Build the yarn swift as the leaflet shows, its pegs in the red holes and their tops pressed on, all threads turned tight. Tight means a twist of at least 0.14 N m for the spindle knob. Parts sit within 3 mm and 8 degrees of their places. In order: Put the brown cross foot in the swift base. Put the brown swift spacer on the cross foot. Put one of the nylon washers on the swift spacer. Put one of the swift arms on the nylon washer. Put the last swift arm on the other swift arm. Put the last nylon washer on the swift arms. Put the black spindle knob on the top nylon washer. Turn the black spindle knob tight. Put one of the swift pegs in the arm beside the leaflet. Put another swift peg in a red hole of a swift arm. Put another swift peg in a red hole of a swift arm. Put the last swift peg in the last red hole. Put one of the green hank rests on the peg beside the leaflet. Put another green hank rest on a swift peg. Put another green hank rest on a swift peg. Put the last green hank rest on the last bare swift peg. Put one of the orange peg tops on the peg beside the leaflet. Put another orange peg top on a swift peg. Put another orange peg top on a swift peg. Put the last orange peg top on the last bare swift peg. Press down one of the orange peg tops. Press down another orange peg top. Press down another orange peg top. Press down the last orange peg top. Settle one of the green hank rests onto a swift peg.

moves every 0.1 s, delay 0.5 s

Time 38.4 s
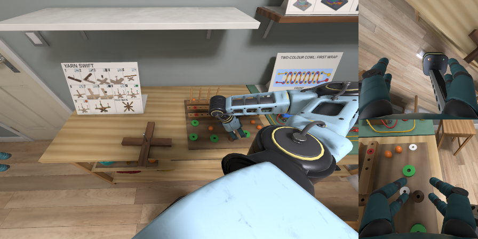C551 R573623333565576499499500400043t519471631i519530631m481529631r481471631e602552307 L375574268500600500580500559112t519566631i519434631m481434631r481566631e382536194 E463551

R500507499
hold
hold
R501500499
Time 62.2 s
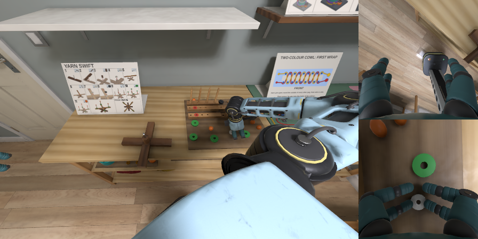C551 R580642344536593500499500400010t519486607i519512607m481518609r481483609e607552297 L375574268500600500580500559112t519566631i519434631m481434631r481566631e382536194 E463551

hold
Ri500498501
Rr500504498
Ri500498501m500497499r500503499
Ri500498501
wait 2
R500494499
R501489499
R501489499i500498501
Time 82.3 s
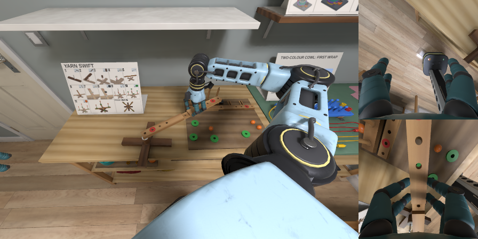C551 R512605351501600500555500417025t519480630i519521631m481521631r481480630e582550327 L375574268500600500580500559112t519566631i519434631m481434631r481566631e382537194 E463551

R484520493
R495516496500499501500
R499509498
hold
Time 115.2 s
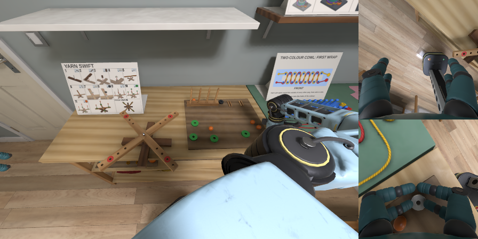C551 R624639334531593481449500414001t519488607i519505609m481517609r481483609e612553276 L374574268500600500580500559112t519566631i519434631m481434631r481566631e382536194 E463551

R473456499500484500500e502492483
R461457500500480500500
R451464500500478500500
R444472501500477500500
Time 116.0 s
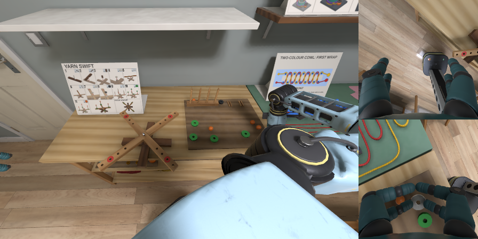C551 R614623335534593488466500406000t519488607i519503610m481517609r481483609e612549270 L374575268500600500580500559112t519566631i519434631m481434631r481566631e382536194 E463551

R434495503500476501500
R434496506500476501500
R434497509500476501500
R433497510499477501500
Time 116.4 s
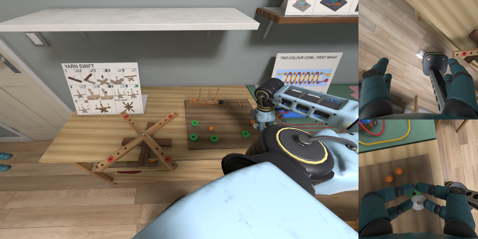C551 R594616336537593498493500400000t519488607i519503610m481517609r481483609e612549274 L374575268500600500580500559112t519566631i519434631m481434631r481566631e382536194 E463551

R432497509499477501500
R432497506500476501500
R432496501500476501500
R433495496500476501500
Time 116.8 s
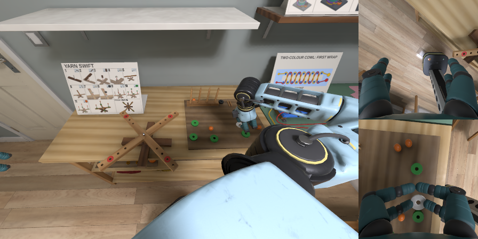C551 R572614338536593508521500402000t519488607i519503610m481517609r481483609e610549289 L374574268500600500580500559112t519566631i519434631m481434631r481566631e382536194 E463551

R435494494500476501500
R436495493500476501500
R437495495500476501500e452501541
R436495498500476501500
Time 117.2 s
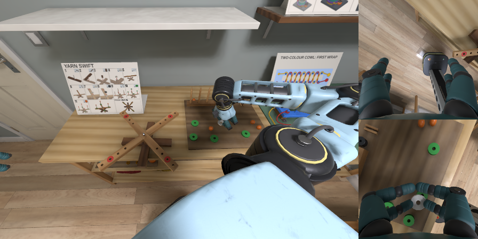C551 R550613342533593517546500411000t519488607i519503610m481517609r481483609e601551308 L375574268500600500580500559112t519566631i519434631m481434631r481566631e382536194 E463551

R435495501500476501500
R435496502500476500500
R434496502500476501500
R434496502500476501500
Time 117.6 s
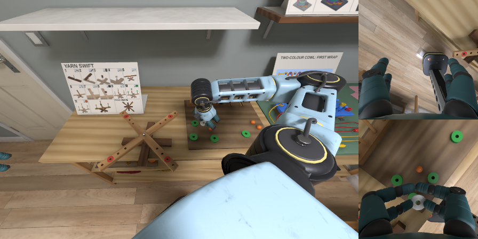C551 R528611340527593525569499427000t519488607i519503610m481517609r481483609e587552324 L375574268500600500580500559112t519566631i519434631m481434631r481566631e382536194 E463551

R434497502500476501500
R433498502500476501500e445498510
R433501503500476501500e447496507
R434504503501476502500e449499503 Le499503502
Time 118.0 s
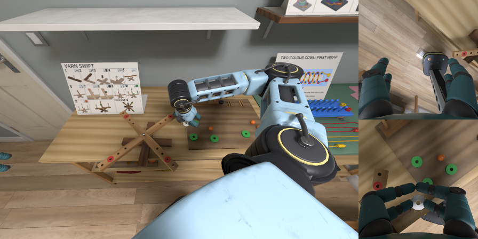C551 R506610341520593531586499449000t519488607i519503610m481517609r481483609e568552334 L375575268500600500580500559112t519566631i519434631m481434631r481566631e382536194 E463551

R440509503501479502500
R450513503501484502500
R465518502500490501500
R481519501
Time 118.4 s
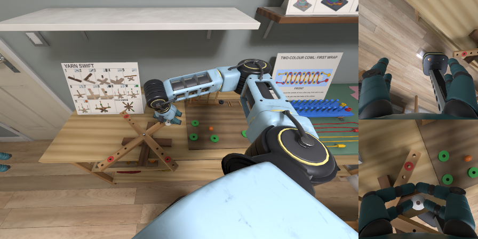C551 R483610342511593534597498474000t519488607i519503610m481517609r481483609e550552338 L375575268500600500580500559112t519566631i519434631m481434631r481566631e382536194 E463551

R493516500
R499510500
R501504500
hold
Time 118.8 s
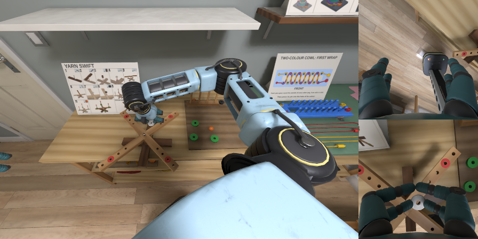C551 R464613343503593536600498496000t519488607i519503610m481517609r481483609e536554338 L375575268500600500580500559112t519566631i519434631m481434631r481566631e382537194 E463551

R501499500501500501500
hold
hold
hold
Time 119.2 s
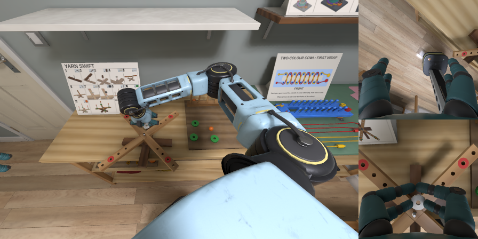C551 R460618343502593536600499499000t519488607i519503610m481517609r481483609e534556337 L375575268500600500580500559112t519566631i519434631m481434631r481566631e382537194 E463551

hold
hold
hold
hold
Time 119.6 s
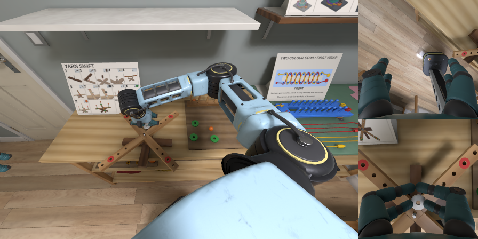C551 R460618343501593537600499499000t519488607i519503610m481517609r481483609e534556337 L375575268500600500580500559112t519566631i519434631m481434631r481566631e382537194 E463551

R502500500
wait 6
R500499492
R498499485
R496499479
R495500477
R496502479
R497503485
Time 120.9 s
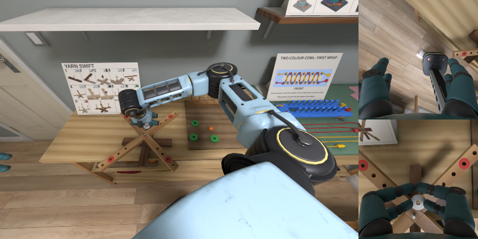C551 R460618343501593537600499499000t519488607i519503610m481517609r481483609e534556337 L375575268500600500580500559112t519566631i519434631m481434631r481566631e382537194 E463551

R499503491499500500500
hold
hold
hold
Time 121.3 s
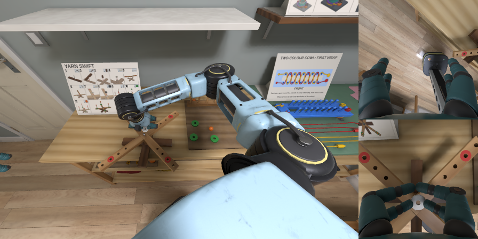C551 R458618336501593537600500499000t519488607i519503610m481517609r481483609e531556337 L375575268500600500580500559112t519566631i519434631m481434631r481566631e382537194 E463551

hold
R501501500
R501503500501500500500
R501505500
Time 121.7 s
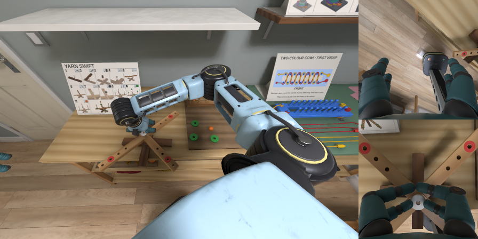C551 R458619334501593536600499499000t519488607i519503610m481517609r481483609e530557336 L375575268500600500580500559112t519566631i519434631m481434631r481566631e382537194 E463551

R501506500
R501506500
R501506500
R501506500
R502506500
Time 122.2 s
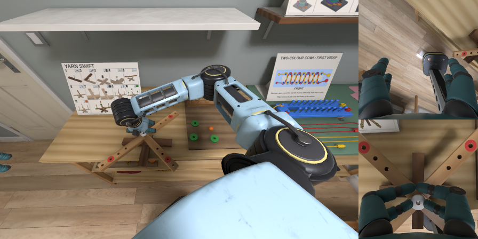C551 R458620334501593537600499499000t519488607i519503610m481517609r481483609e529557336 L375575268500600500580500559112t519566631i519434631m481434631r481566631e382537194 E463551

R502505500
hold
R501501499
hold
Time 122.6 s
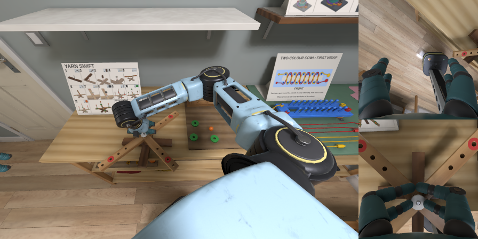C551 R457622334501593537600499499000t519488607i519503610m481517609r481483609e529558336 L375575268500600500580500559112t519566631i519434631m481434631r481566631e382537194 E463551

R501500499
hold
Ri500498500m500498499r500502499
Ri500499500m500499500r500501500
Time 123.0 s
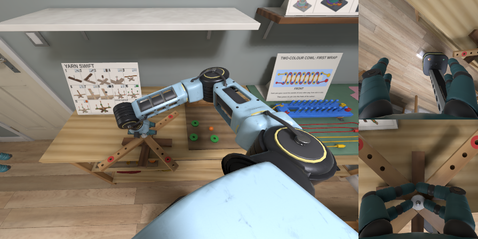C551 R458623334501593537600499499000t519488607i519503610m481517609r481483609e529559336 L375575268500600500580500559112t519566631i519434631m481434631r481566631e382537194 E463551

Rt500499500i500501500m500501500r500499500
Rt500497500i500504500m500504500r500496500
Rt500494500i500507500m500506500r500494500
Rt500487503i500524501m500512504r500488504
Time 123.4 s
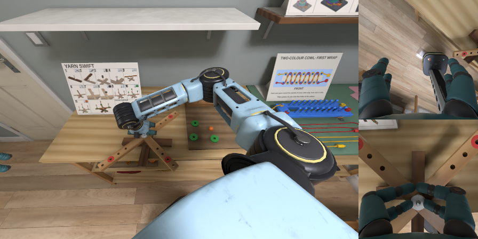C551 R458623334501593537600499499000t519488607i519503610m481517609r481483609e529559336 L375575268500600500580500559112t519566631i519434631m481434631r481566631e382537194 E463551

Rm500507502r500493502
Rt500492503i500516501
hold
hold
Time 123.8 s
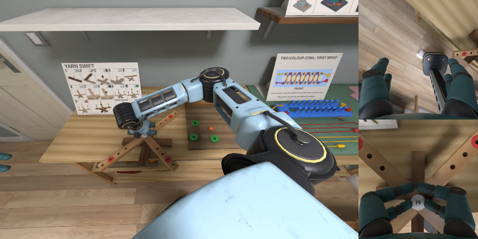C551 R458623334501593537600499499005t519485607i519506610m481520609r481480610e529559336 L375575268500600500580500559112t519566631i519434631m481434631r481566631e382537194 E463551

R501499500
R501493500
R501486500
R501482500
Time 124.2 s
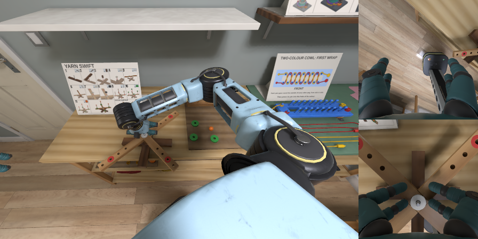C551 R458623334501593537600499499037t519473611i519527611m481527612r481473612e529559336 L375575268500600500580500559112t519566631i519434631m481434631r481566631e382537194 E463551

R501483500
R502488500
hold
hold
R501499499
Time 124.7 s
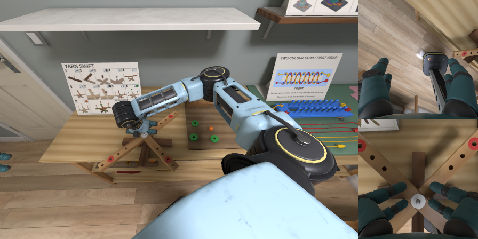C551 R458620334501593537600500499037t519473611i519527611m481527612r481473612e530557336 L375575268500600500580500559112t519566631i519434631m481434631r481566631e382537194 E463551

hold
hold
Rt500498502i500502502m500502502r500499502
Rt500489511i500510511m500510511r500490511
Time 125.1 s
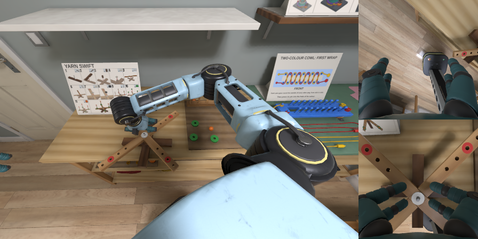C551 R458617334501593537600499499037t519473611i519527611m481527612r481473612e530556336 L375575268500600500580500559112t519566631i519434631m481434631r481566631e382537194 E463551

Rt500477518i500524518m500524518r500476518
Rt500469517i500533517m500533517r500467517
Rt500475509i500528510m500528510r500472510
hold
Rt500493500i500508500m500508500r500492500
hold
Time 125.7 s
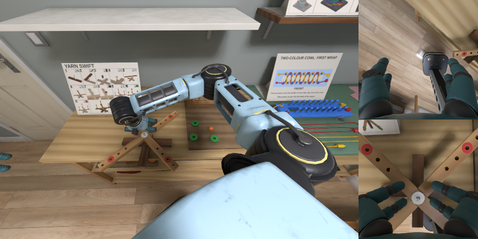C551 R458617334501593537600499499058t519462622i519537621m481537622r481463622e530556336 L375575268500600500580500559112t519566631i519434631m481434631r481566631e382537194 E463551

hold
R498494501
R495488502
R496482502
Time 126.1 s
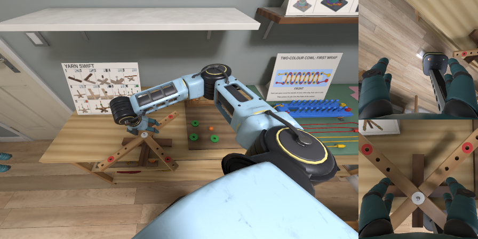C551 R458617334501593537600499499112t519435631i519565631m481565631r481435631e530556336 L375575268500600500580500559112t519566631i519434631m481434631r481566631e382537194 E463551

R500480500
R504481499
R506484498
R505492498
R504499499
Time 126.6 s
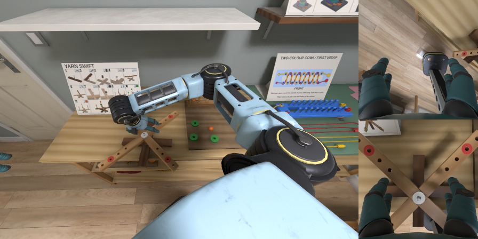C551 R456615334501593537600499499112t519434631i519566631m481566631r481434631e529555336 L375575268500600500580500559112t519566631i519434631m481434631r481566631e382537194 E463551

R502503499
hold
hold
hold
